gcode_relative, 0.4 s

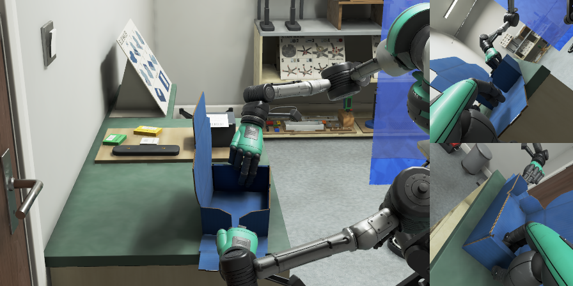R 503 -89 33, 23 1 -97, 9 100 4, 5, tips 15 36 123, 23 56 124, 6 56 124, -10 43 54, -22 42 50. L 539 277 13, 16 -60 -79, 21 80 -56, 64, tips 15 -8 124, 24 -87 125, 6 -88 125, -10 -40 66, -22 -39 60. Base. Camera 591 1396 682, -1 -94 -35, -100 1 -1

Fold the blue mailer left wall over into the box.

T1 G91 G1 X0.3 Y0.0 Z0.0 A0.0 B0.0 C0.0 S0.0
T2 G91 G1 X-1.8 Y-19.8 Z-0.3 A0.0 B0.0 C0.1 S64.1
T2 M100 (thumb) 0.1 2.3 -0.1
T2 M100 (index) 0.0 0.2 0.0
T2 M100 (middle) 0.0 1.3 0.0
